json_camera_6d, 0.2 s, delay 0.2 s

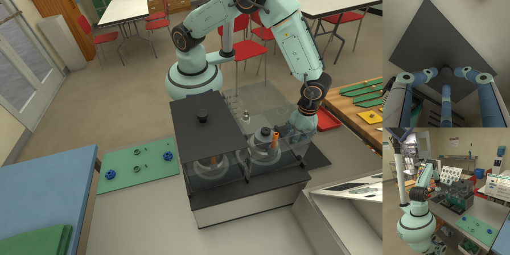R 436 46 771, 15 70 70, 40 60 -69, 38, tips 0 -28 146, 23 13 147, -23 14 147. Base. Camera 1418, -15 -70 -70
{"arm": {"position": [0.436, 0.046, 0.771], "rotation": [0.905, -0.382, 0.188, 0.399, 0.604, -0.690], "gripper": 0.038, "thumb": [0.000, -0.028, 0.146], "index": [0.023, 0.013, 0.147], "middle": [-0.023, 0.014, 0.147]}, "base": [0.000, 0.000, 0.000]}

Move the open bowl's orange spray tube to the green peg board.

{"arm": {"position": [0.408, -0.008, 0.697], "rotation": [0.917, -0.362, 0.167, 0.371, 0.621, -0.690], "gripper": 0.042, "thumb": [0.000, -0.029, 0.146], "index": [0.025, 0.014, 0.147], "middle": [-0.025, 0.015, 0.147]}, "base": [0.000, 0.000, 0.000]}
